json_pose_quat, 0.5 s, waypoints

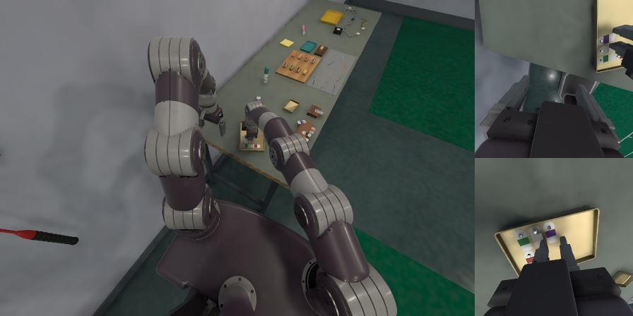R 529 222 22, 20 11 -97, 89 41 23, 25. L 418 362 118, 0 0 -100, 0 -100 0, 94. Camera 3 33 745, 45 23 -86, 45 -89 0
{"right": {"position": [0.529, 0.222, 0.022], "rotation": [0.055, 0.536, 0.837, 0.099], "gripper": 0.025}, "left": {"position": [0.418, 0.362, 0.118], "rotation": [0.001, 1.000, 0.000, -0.001], "gripper": 0.094}}

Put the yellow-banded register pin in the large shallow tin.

{"right": {"position": [0.540, 0.192, 0.053], "rotation": [0.051, 0.568, 0.817, 0.091]}, "left": {"rotation": [0.000, 1.000, 0.000, -0.001]}}
